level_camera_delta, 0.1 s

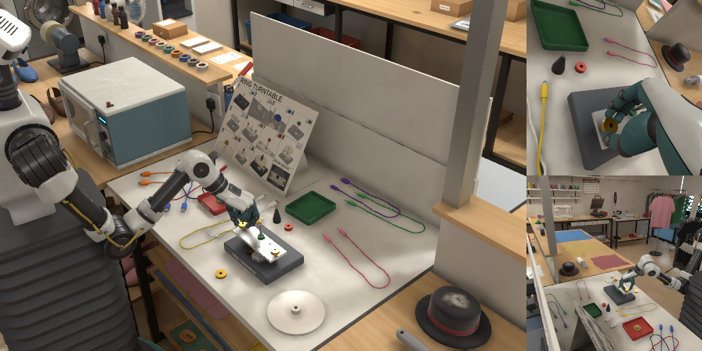R -105 1001 1282, -1 100 0, 100 1 -10, 17, tips 13 30 124, 24 62 125, 6 63 125, -10 43 56, -22 42 51. Camera 1955, -2 55 83, 100 5 0

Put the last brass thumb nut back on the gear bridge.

R501501500499517499501t502499500i500502500m500501499r500500500l501500500
